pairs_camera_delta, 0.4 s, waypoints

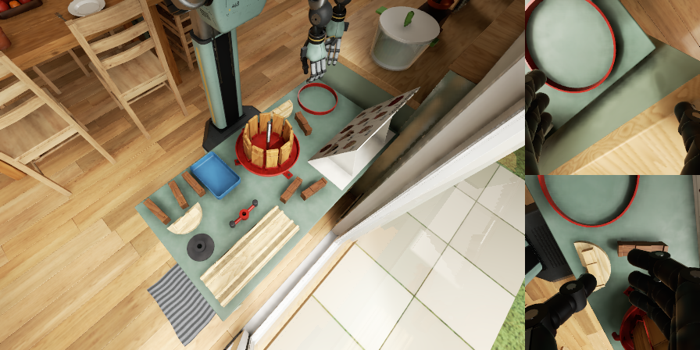R 194 -415 988, 2 47 88, 50 76 -42, 30, tips 0 -25 145, 23 23 147, 0 23 147, -23 23 146. L 305 -568 1112, -2 52 85, 6 -85 52, 123, tips 0 71 145, 23 -69 147, 0 -69 147, -23 -69 147. Base. Camera 912, 2 -45 -89

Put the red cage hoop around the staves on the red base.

R: position x=+5 y=+10 z=+6 rotation rx=+0.9 ry=+5.5 rz=+11.2 grip=-1 thumb thumb_x=+0 thumb_y=-1 thumb_z=+0 index index_x=+0 index_y=+1 index_z=+0 middle middle_x=+0 middle_y=+0 middle_z=+0 ring ring_x=+0 ring_y=+1 ring_z=+0 | L: position x=-10 y=+8 z=-9 rotation rx=-0.5 ry=+0.1 rz=-0.1 grip=-22 thumb thumb_x=+0 thumb_y=-13 thumb_z=+0 index index_x=+0 index_y=+11 index_z=+0 middle middle_x=+0 middle_y=+11 middle_z=+0 ring ring_x=+0 ring_y=+11 ring_z=+0 | base forward=+0 left=+0 turn_left=+0.0
